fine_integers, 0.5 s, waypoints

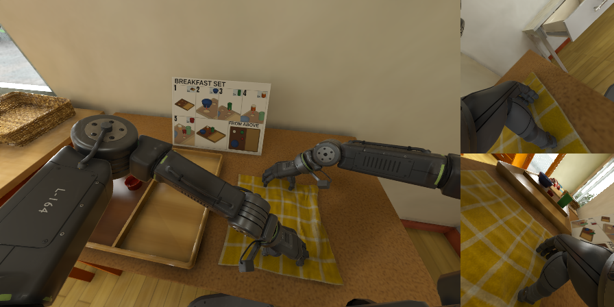R 442 -206 11, 1 2 -100, 30 95 2, 72, tips 13 -4 104, 18 81 105, 3 82 105, -10 82 102, -24 83 89. L 231 -152 12, 0 -1 -100, 30 95 -1, 72, tips 13 3 104, 18 -81 105, 3 -81 105, -11 -82 102, -23 -82 89. Base. Camera 133 -10 505, 70 -7 -71, -10 -99 0
44158,-20643,1145,4802,31016,289,7247,1260,-354,10367,1768,8133,10499,346,8173,10490,-1044,8215,10221,-2380,8269,8860,23084,-15205,1199,-4822,-31034,228,7190,1254,331,10432,1807,-8123,10545,322,-8116,10538,-1050,-8218,10205,-2295,-8204,8887,0,0,0

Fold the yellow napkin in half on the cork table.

44319,-20687,935,4806,31027,318,4808,1278,66,10394,1763,7008,10500,350,7359,10484,-1039,7289,10219,-2299,7340,9158,22954,-15201,1033,-4830,-31019,194,4949,1239,-560,10412,1801,-7249,10545,322,-7621,10531,-1046,-7293,10203,-2292,-7414,9216,0,-2,0
